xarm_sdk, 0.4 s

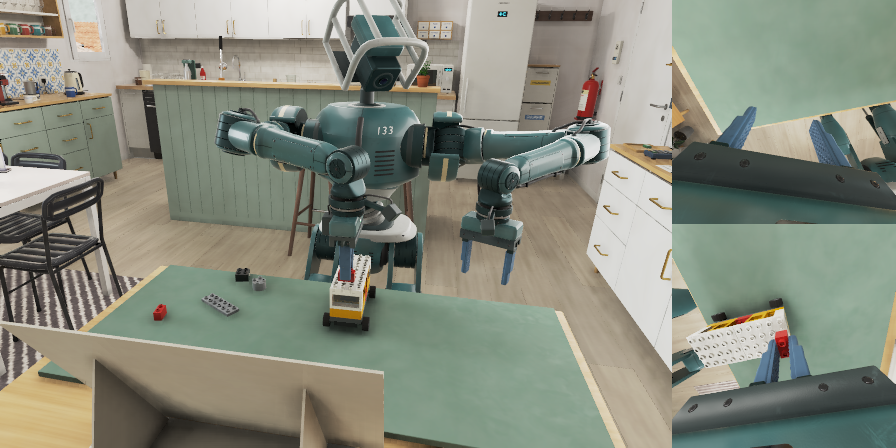R 492 37 146, 0 0 -100, 100 2 0, 14. L 359 311 108, -1 1 -100, -44 -90 0, 75. Base. Camera 1256 174 546, -91 -19 -36, -21 98 1
right.set_servo_cartesian([491.6, 37.2, 145.8, -179.9, -0.3, 91.4])
right.set_gripper_position(111)
left.set_servo_cartesian([358.9, 310.5, 107.9, -179.8, 0.5, -25.8])
left.set_gripper_position(579)
base.move(0.0, 0.0, 0.0)

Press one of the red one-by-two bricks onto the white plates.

right.set_servo_cartesian([491.7, 38.2, 137.6, -180.1, -0.4, 91.4])
right.set_gripper_position(0)
left.set_servo_cartesian([358.8, 310.5, 107.9, -179.8, 0.5, -25.8])
